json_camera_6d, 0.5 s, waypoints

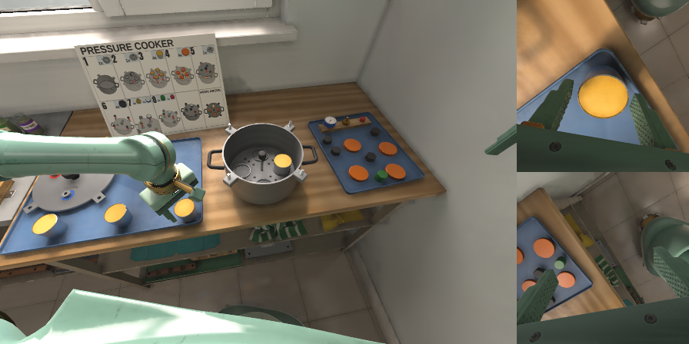R 442 5 349, -1 58 81, -13 80 -58, 110. L -195 92 531, 1 58 82, -63 64 -44, 66. Base. Head 8 54. Camera 1315, 0 -59 -81
{"right": {"position": [0.442, 0.005, 0.349], "rotation": [0.991, 0.111, -0.073, -0.133, 0.805, -0.578], "gripper": 0.110}, "left": {"position": [-0.195, 0.092, 0.531], "rotation": [0.774, 0.513, -0.371, -0.633, 0.635, -0.442], "gripper": 0.066}, "base": [0.000, 0.000, 0.000], "head": [0.141, 0.944]}

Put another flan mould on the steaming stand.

{"right": {"position": [0.443, 0.005, 0.349], "rotation": [0.991, 0.112, -0.073, -0.133, 0.805, -0.578], "gripper": 0.110}, "left": {"position": [-0.195, 0.097, 0.538], "rotation": [0.774, 0.514, -0.371, -0.633, 0.637, -0.440], "gripper": 0.045}, "base": [0.000, 0.000, 0.000], "head": [0.140, 0.944]}
